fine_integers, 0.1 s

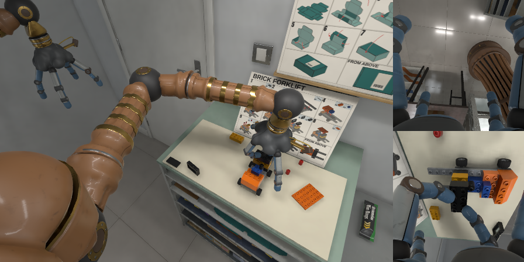R 311 -774 122, 15 -1 -99, 15 99 1, 25, tips 0 -22 163, 131 0 168, 0 23 163, -132 0 168. L 745 -120 335, 0 0 -100, 0 -100 0, 195, tips 0 110 179, 110 0 179, 0 -110 179, -110 0 179. Base. Camera -73 -448 748, 69 -14 -71, -29 -95 -9
31089,-77386,12200,2315,29766,-31,2508,0,-2216,16307,13129,4,16811,9,2252,16344,-13208,2,16830,74511,-12002,33463,-31392,1,24,19540,0,10977,17882,10984,-1,17878,0,-10984,17878,-10985,-1,17878,0,0,0

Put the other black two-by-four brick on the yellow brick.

31126,-77359,12068,2307,29771,-151,984,0,-1971,16161,13136,3,16804,10,1873,16116,-13174,2,16852,74522,-11905,33464,-31388,-3,32,19540,0,10978,17881,10985,-1,17878,0,-10986,17877,-10985,-1,17878,4,-9,-3
